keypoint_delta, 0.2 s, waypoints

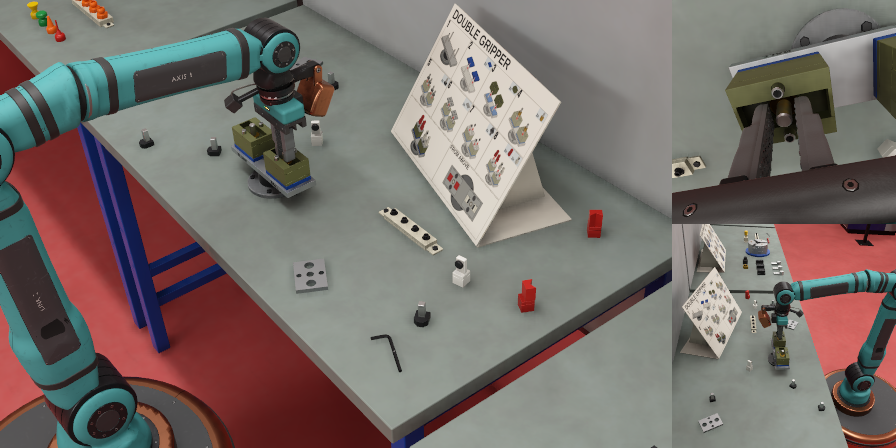R -180 1011 1524, 1 100 0, -57 0 82, 19. Base. Camera 1119, -5 62 79, 100 8 0

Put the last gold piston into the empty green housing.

R500499500504500494496500506 B500500500
